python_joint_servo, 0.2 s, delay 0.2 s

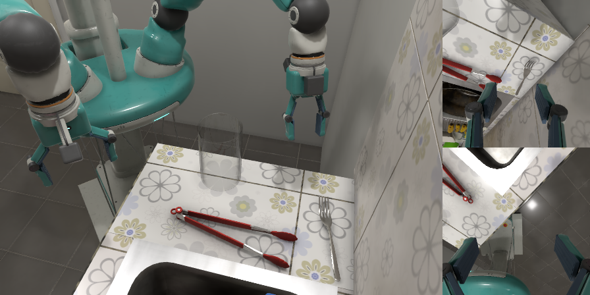R joints -9 42 52 -20 90 9, 590 -204 237, 0 0 -100, 0 -100 0, 96. L joints -1 40 64 -16 58 -16, 661 231 178, 31 -11 -94, 35 94 1, 53. Torso joints 491. Camera 1067 -202 694, -62 35 -70, 50 86 -1
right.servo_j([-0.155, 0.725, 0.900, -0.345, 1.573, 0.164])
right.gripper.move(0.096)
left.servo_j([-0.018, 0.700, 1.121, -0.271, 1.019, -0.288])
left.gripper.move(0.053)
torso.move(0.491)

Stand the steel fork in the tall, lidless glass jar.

right.servo_j([-0.155, 0.726, 0.899, -0.345, 1.574, 0.163])
left.servo_j([0.095, 0.875, 1.046, -0.068, 0.780, -0.638])
left.gripper.move(0.050)
